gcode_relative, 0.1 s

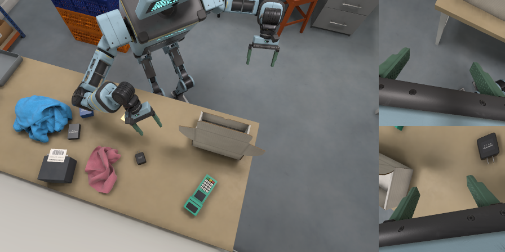R 548 -295 904, 52 19 -84, -17 -94 -31, 86. L 502 326 951, 46 -32 -83, -57 -82 0, 110. Base. Camera 979 -337 1848, -35 20 -92, 47 88 1

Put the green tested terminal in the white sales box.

T1 G91 G1 X11.5 Y-0.2 Z0.6 A-1.6 B2.5 C-4.9 S86.0
